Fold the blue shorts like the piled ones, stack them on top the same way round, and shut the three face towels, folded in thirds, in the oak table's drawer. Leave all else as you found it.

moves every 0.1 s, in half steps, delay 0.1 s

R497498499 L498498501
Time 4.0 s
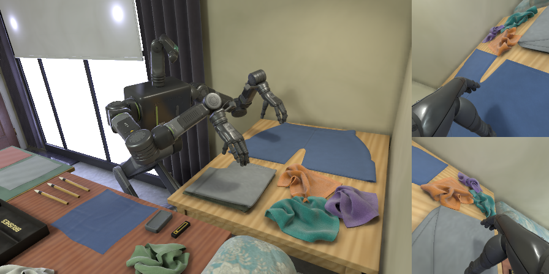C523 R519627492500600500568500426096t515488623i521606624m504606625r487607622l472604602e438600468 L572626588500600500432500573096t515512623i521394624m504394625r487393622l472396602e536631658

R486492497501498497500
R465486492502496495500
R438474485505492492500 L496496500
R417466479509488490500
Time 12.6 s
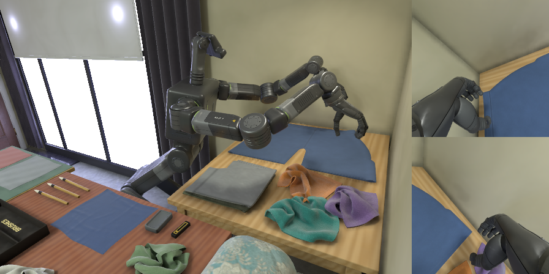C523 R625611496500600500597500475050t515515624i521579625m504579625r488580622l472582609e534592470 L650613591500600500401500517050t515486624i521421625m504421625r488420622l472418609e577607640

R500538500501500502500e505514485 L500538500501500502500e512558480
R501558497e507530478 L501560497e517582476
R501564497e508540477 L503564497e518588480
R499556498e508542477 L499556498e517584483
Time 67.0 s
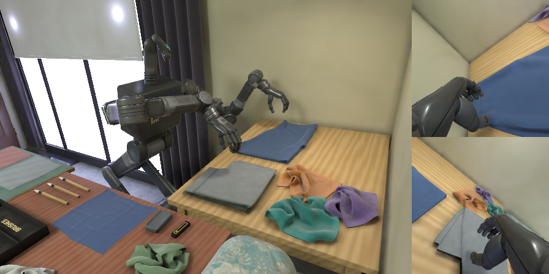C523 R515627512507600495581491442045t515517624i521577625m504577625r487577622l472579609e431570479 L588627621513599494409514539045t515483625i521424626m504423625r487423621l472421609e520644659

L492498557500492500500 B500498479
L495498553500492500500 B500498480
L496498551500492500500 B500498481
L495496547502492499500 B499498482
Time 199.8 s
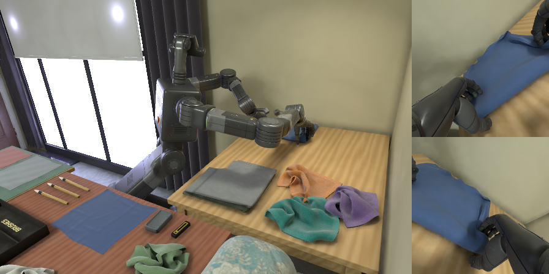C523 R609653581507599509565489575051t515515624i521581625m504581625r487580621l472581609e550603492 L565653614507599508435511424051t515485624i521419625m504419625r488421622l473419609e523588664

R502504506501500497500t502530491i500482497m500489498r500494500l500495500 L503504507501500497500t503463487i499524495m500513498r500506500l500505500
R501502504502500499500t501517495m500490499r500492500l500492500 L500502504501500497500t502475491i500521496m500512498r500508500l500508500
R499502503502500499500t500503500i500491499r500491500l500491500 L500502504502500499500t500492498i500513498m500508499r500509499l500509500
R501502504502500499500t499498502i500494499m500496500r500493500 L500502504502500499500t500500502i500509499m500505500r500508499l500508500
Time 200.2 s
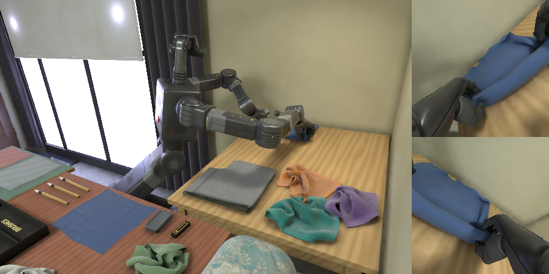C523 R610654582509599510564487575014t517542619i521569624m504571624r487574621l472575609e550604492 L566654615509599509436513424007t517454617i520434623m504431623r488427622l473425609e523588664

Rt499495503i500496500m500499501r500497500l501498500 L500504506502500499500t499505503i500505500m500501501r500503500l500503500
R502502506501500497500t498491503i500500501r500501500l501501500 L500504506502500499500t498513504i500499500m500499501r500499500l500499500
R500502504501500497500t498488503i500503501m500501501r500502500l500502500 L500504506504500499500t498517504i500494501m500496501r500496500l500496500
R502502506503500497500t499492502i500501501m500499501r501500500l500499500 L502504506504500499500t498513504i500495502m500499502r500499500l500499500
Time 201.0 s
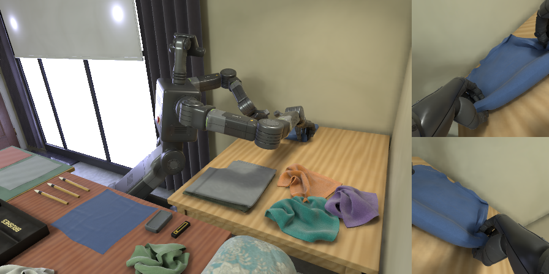C523 R611653584512598513564482575026t515526624i521567625m504568625r488568621l472570609e550605492 L567653617511599513436517425026t515473624i521434625m504432625r488432622l473430609e523588664

R502506506505500496500t503533487i499484495m501491497l500496500 L503506507505500496500t503467487i499516495m500509497r500504500l500504500
R501502504507500495500t504536482i499481493m501490496r500498500 L503504507507500495500t505463480i499520492m501511495r500503500l500503500
R499502503506500493500t504532483i499481493m501491497 L500502506509500495500t504470483i500519492m501510496r500503500l500503500
R501502504508500493500t504531483i499480493m500491497r500498500l500498500 L500504504509500495500t504474486
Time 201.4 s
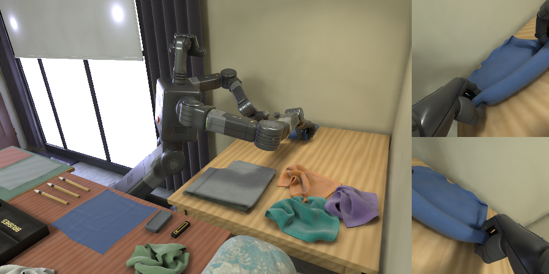C523 R612654585515597518563477574009t517539621i521563624m504563623r488563621l472564609e549606491 L568653618515597517437523426004t516456619i520438624m504437624r488438622l473436609e523588662

R501502504506500493500t504532482m500491497r500497500 L500506504507500495500t504474485i499521492r500502500l500502500
R501502504507500495500i500479493m500490497l500497500 L500506506507500495500t503473485m500510497r500502500l500502500
Rt504533481i500479492r500497500 Li498522491m500511496r500503500l500502500
Ri499478492m501490497l500498500 L498506505502500499500
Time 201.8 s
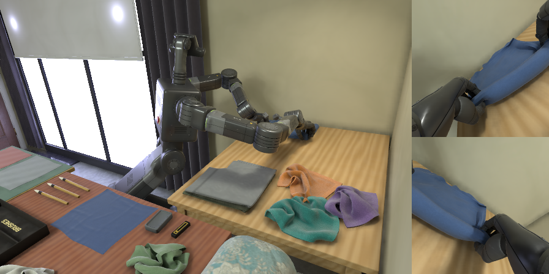C523 R612654585518596522562472573008t517539622i521562624m504562624r488561622l472562609e549608490 L568653618519596521438528427003t516455620i520437624m504438624r487440622l473439609e524588661

Rt503533482r500497500l500498500 Li501523492l500501500
Rm501490497
Rt504535480i501477491m500490496 Lt504473484i502524491m500511496r500502499l500501500
R501504502m500489496r500498500l500499500 Lt504472484l500501500
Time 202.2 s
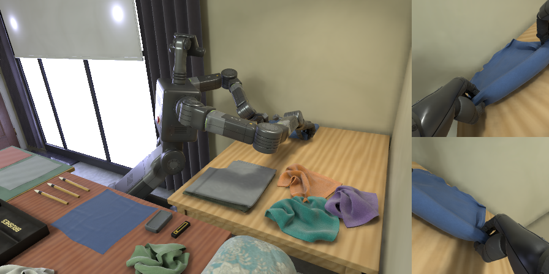C523 R613653585519596523562471573007t517539622i518562624m504561624r488558622l472560609e549608490 L569653618520596522438530427002t516455620i518437625m504438624r487441622l473440609e524588661

Li502524490m501512495r500503500l500501500
Rm502490496r500498500l500499500 Lt505472483l500501500
Rt503534480i504476491 Li501525490l500501500
Lt502471483
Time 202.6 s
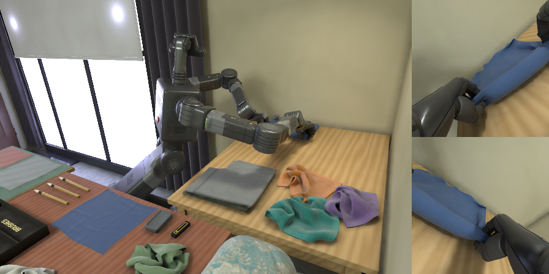C523 R613654586519596523562471573005t519541622i515562624m503559624r487557622l472558609e549608490 L568653619520596522438530427002t519455620i523437625m505438625r487442623l473441609e524588661

Rl500499500
Rm501489496 Lm500512495
Rt502535479r500499500 Ll500501500
Ri504475490 Lm500513495r500502499
Rm502489495r500498500l501499500
Li500526489
Lt503471482
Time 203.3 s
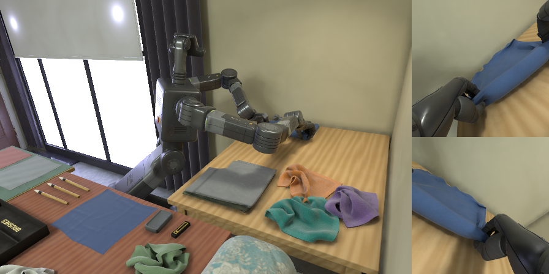C523 R613654586519596523562470573004t520542622i516562625m503559625r487555622l472557609e549608490 L569653619520596522438530427002t517454620i520437625m504439625r487443622l473443609e524588661

hold
hold
R498492501 L497496503e500490500
R496478501496502501500 L497482503499500503500
R496460500 L498464505497502503500
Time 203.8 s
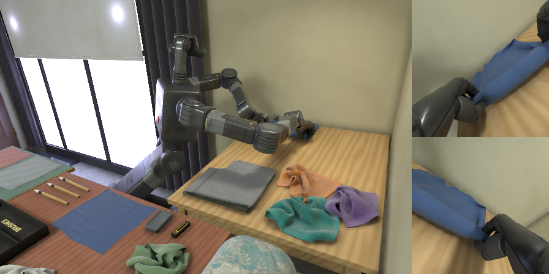C523 R613653586518596522562471573003t521542622i516562625m504559625r487554622l473556609e549607490 L569652619519596522437529428001t517454620i518437625m504439625r487443622l473443609e524586661

R493446498496502501500 L496448506495502504500r501502500
R492440495497504503500t500533480i504474490m501489495 L495440504495504504500
R492440495495506504500t499529482l500499500 L494440502495504504500
R492442495495508504500 L497442503495506504500i502527489e487464516
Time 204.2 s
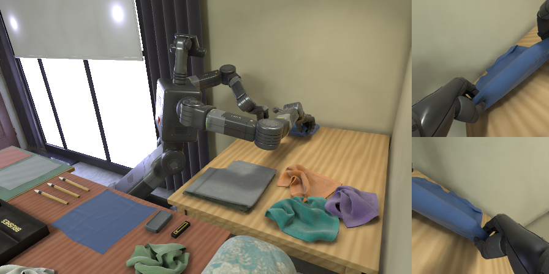C523 R611642585517597519565474572000t524547620i517563626m504557624r487554622l473556609e549603489 L568642619517597519435525428001t517454620i517437625m504440625r488444622l473443609e522580665

R489442494495508504500i503472489m501490495 L497444503495506504500
R486442492495508504500r500499499 L498444505495508504500t503470482l500501500
R486442491495506504500 L497444503495508504500m501513494r500502499
R486442491495506504500m500490495r500499500 L498444505495506504500t501469481e483468517
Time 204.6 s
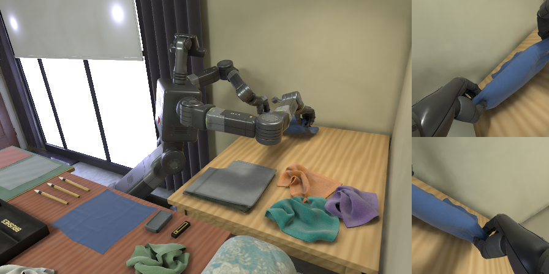C523 R610632583515598516569478569000t524547620i516563626m504556624r487553621l473555609e550597489 L568632620515598515431521431001t520455621i524438626m504439625r488444622l473444609e519574668

R485444489495508504500 L498446505495506504500e481456512
R486454491495508504500t498529481 L498452505497506503500i495526489e481454507
R488464492l500499500 L498464505499506503500e484464508
R492478497497502503500 L499480503e492480501
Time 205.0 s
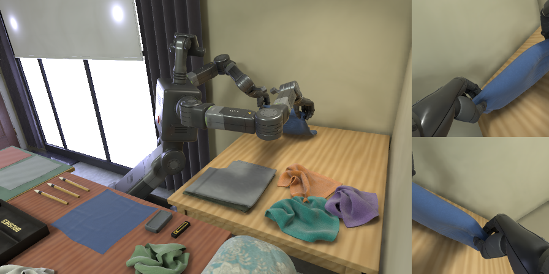C523 R607624581514598512572482567000t524547620i516563626m503556624r487553622l473555609e549593488 L568624620513598512428518433001t520455621i524438626m505440625r488445622l473444609e516568670

Lr500502500l500501500
L498496501i496527488
hold
R498498501 Lm500513494
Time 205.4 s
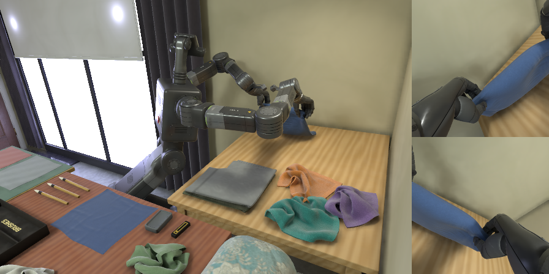C523 R607622580512599512572483567000t524547620i516563626m503555624r487553622l473555609e550592489 L568622620513598512427518434001t520455621i523438626m504440625r487446622l473445609e515565670

Lr500501499
hold
R499498503 Lt502468481m501513494
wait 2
Lm501514494
Lr500502500
hold
Lt502468480i497528488l500501500
hold
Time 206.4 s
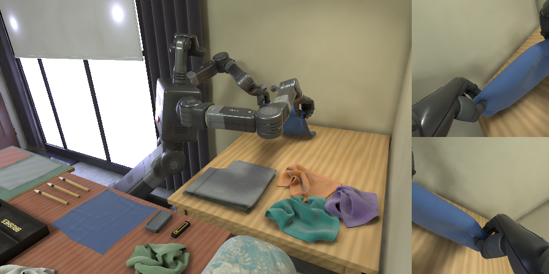C523 R607622581512599512572483567000t524547620i516563626m503555624r487553622l473555609e550592489 L568622620513598512427518434001t519455621i522438626m504440626r487446622l473445609e515565670

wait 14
R492484497500504500500 L494484502498502501500
R484470493500506500500 L493472503496504501500
R475452490498508501500 L488454502496508501500
R468446489497510503500 L484448502497510503500
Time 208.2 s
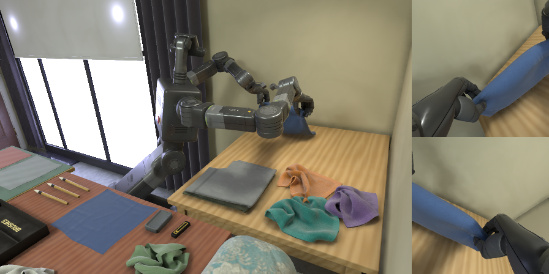C523 R606619580513599511574483565000t524547620i516563626m503555624r487553622l473555609e549591488 L568619620512599511426516435001t519455621i521438626m504440626r487446622l473446609e514564671

R465444488495512504500 L482442503497512503500
R463446487495512504500 L481446505497512503500
R461448487497512503500 L480448504497512503500
R458448486498512505500 L478450504498510505500e478478515
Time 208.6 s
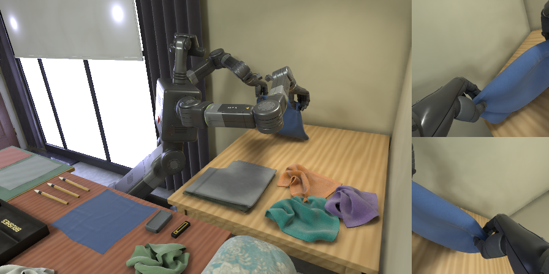C523 R598608577511599508580487559000t524547620i516563626m503555624r487553622l473555609e548585487 L564608621511599508420513441001t519455621i521438626m504440626r487447622l473446609e509559676

R456452487498512505500e494468496 L475452503498512505500e478478515
R456454487497512503500 L474456504497512503500e475480518
R453458490497512503500 L472458505497512503500
R451460489497512503500 L470460505497510503500
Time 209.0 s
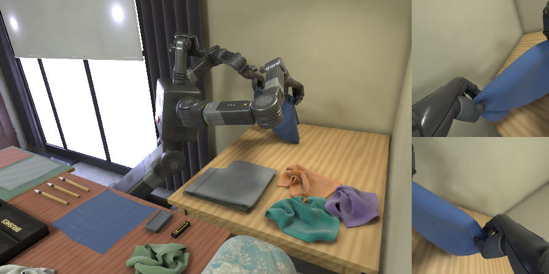C523 R591601574509599506584489554000t524547620i516562626m503555624r487553622l473555609e547580486 L560601621509599506416510447001t519455621i521438626m504440626r487447622l473446609e506556678

R447462491497512503500 L469462503497510503500
R445464491497512503500 L467464502497512503500
R441466493497512503500 L463466504499512503500
R441468493497510503500 L463468504499512503500
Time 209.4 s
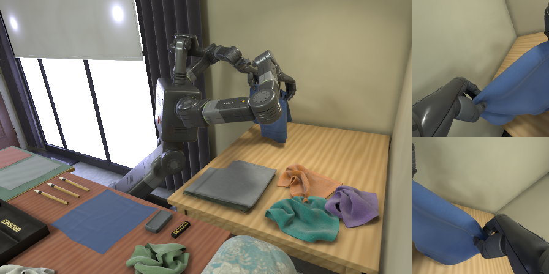C523 R580593572507600503588492546000t524547620i516562626m503555624r487553622l473555609e545575486 L554593621507600503412507454001t520455621i521438626m504440626r487447622l473446609e500553683

R448474494497510503500 L465476505499510503500
R459480494499508503500 L473482502499508503500
R476488499 L484490502
hold
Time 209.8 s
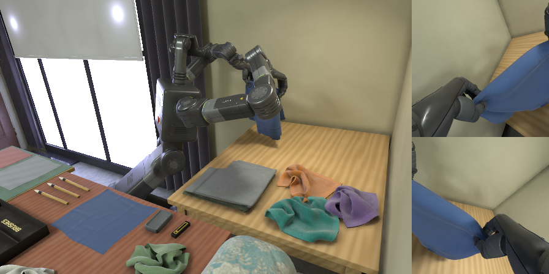C523 R572590571506600502591494541000t524547620i516562626m503555624r487553622l473555609e545572486 L549590622505600502409506459001t520455621i521438626m504440626r487447622l473446609e497552685

hold
hold
hold
hold
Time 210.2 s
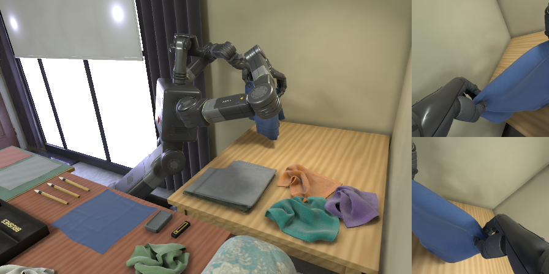C523 R572590571505600502591494542000t524547620i516562626m503555624r487553622l473555609e545572486 L549590622505600502409506459001t520455621i521438626m504440626r487447622l473446609e497552685

hold
hold
hold
hold
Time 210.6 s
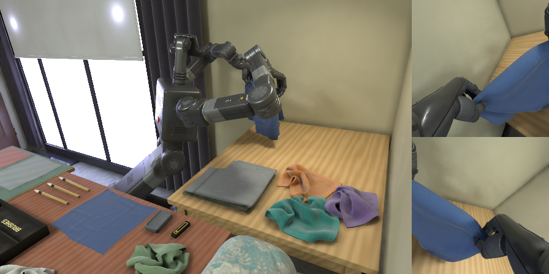C523 R572590571505600502591494542000t524547620i516562626m503555624r487553622l473555609e545572486 L549590622505600502409506459001t520455621i521438626m504440626r487447622l473446609e497552685

hold
hold
B499500496
B496500487
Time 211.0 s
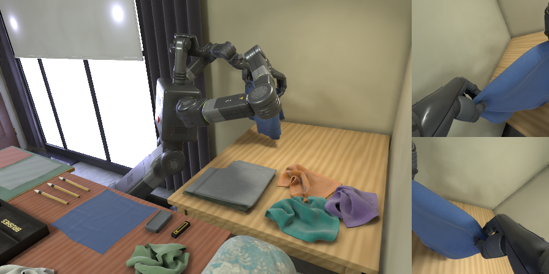C523 R572590571505600502591494541000t524547620i516562626m503555624r487553622l473555609e545572486 L549590622505600502409506459001t520455621i521438626m504440626r487447622l473446609e498552685

R497496499 B492501476
B489501465
L493494498500500500500 B486501456
B484501447
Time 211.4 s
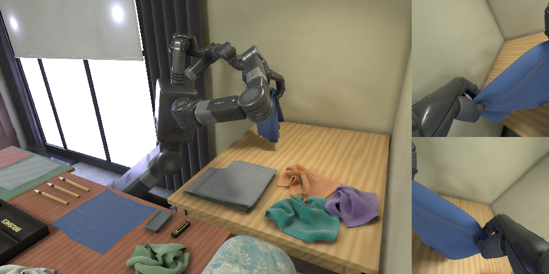C523 R568590561505600502594494535000t524547620i516562626m503555624r487553622l473555609e536571480 L548590613505600502406506466001t520455621i521438626m504440626r487447622l473446609e501552681

B481502439
L498498501 B479503432
B477503426
B476503422
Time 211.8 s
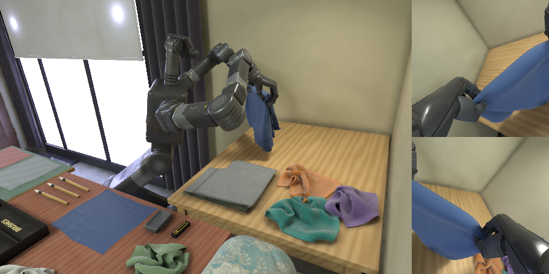C523 R555590538506600501598494517000t524548620i516563626m503555624r487553622l473555609e511572465 L545590593505600501402505483001t520455621i521438626m504441626r487447622l473446609e511552669

B474503418
B474504416
B474504416
B474503417
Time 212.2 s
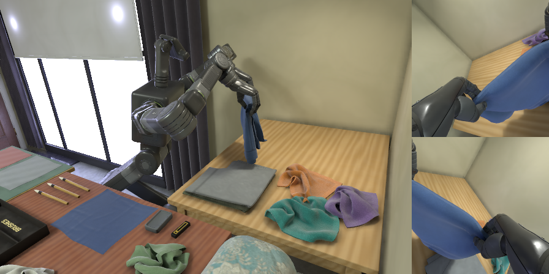C523 R532590513506600500600494494000t524548620i516563626m503555624r487553622l473555609e473572452 L535590568505600500400505507000t520455621i521438626m504441626r487447622l473446609e520552651

Rt497529482 B474503418
B476503422
Ri504472488 B478503426
B480502433
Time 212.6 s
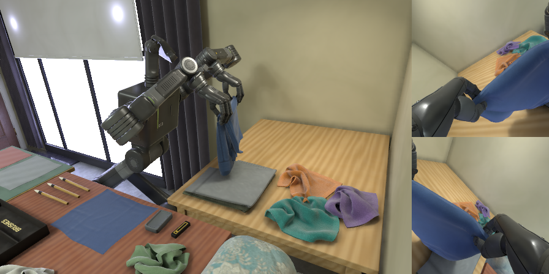C523 R501590492506600498595494468000t524548620i516563626m503555624r487553622l473555609e423572448 L519590545505600498405505532000t521455621i521438626m504441626r487447622l473446609e525552626

Rm501491496r500499500 B481502440
Rt497529481i502471488 B483502447
B486502456
B490501466
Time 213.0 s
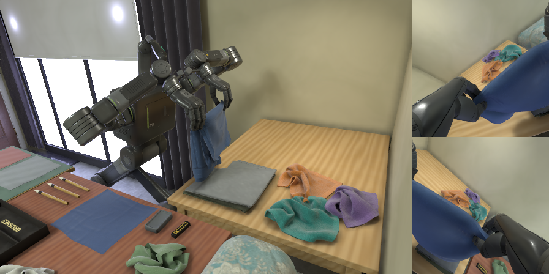C523 R480590484505600497588494454000t526548620i519563626m504554624r487552622l473555609e397572453 L506590533505600498412505546000t521454621i521438626m504441626r487447622l473446609e525552612

Rl500499500 B493500477
B496500488
Lt500468480
hold
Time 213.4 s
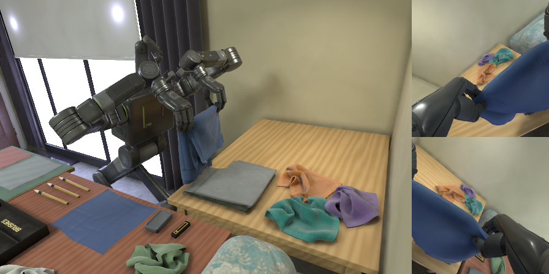C523 R474590482505600497586494450000t526548620i519563626m504554624r487552622l473554609e389572455 L502590530505600498414505550000t521454621i521438626m504441626r487447622l473446609e524552608

hold
hold
R497496503
hold
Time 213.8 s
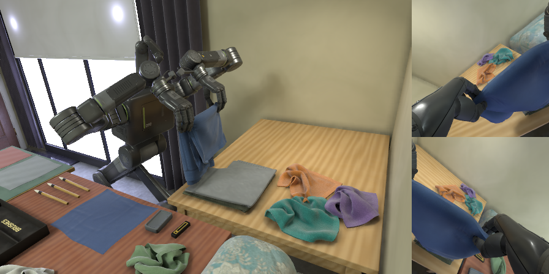C523 R474590482505600497586494450000t526548620i519563626m504554624r487552622l473554609e389572455 L502590530505600497414505550000t521454621i521438626m504441626r487447622l473446609e524552608

hold
hold
hold
hold
